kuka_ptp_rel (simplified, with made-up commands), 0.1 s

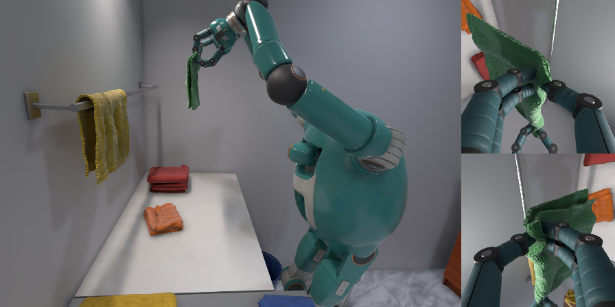R joints 135 73 -75 89 92 -86 -132, 533 -217 1408, 75 7 -65, -66 2 -76, 1, tips 0 -9 144, 12 9 145, -12 10 146. L joints 120 33 -37 74 -114 97 52, 539 -36 1410, 70 -34 -62, 65 -4 76, 1, tips 0 9 144, 12 -9 145, -12 -9 146. Torso joints 478. Base. Camera 519 855 1356, -12 -95 -29, -99 10 6

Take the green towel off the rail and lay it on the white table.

R: PTP_REL {A1 -0.29, A2 1.14, A3 -0.14, A4 2.43, A5 -0.49, A6 -0.49, A7 2.44}
R: GRIP(0.0)
L: PTP_REL {A1 -0.69, A2 -0.39, A3 -0.35, A4 0.61, A5 -0.06, A6 -0.47, A7 -0.01}
L: GRIP(0.3)
